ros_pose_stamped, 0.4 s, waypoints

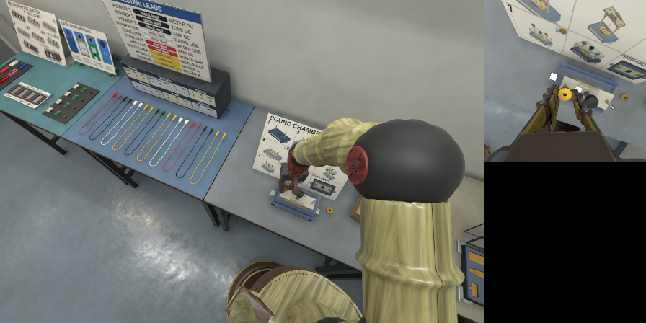R 412 293 129, 0 0 -100, 60 -80 0, 27. Base. Camera 28 235 986, 38 29 -88, 61 -79 0
pose: {position: {x: 0.4118, y: 0.2927, z: 0.1287}, orientation: {x: -0.949, y: -0.317, z: -0.002, w: 0.000}}
gripper: {position: 0.0273}
base: {forward: 0.0000, left: 0.0000, turn_left: 0.000}

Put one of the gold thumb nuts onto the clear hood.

pose: {position: {x: 0.4118, y: 0.2927, z: 0.1207}, orientation: {x: -0.949, y: -0.315, z: 0.000, w: 0.002}}
gripper: {position: 0.0190}
base: {forward: 0.0001, left: 0.0008, turn_left: 0.000}
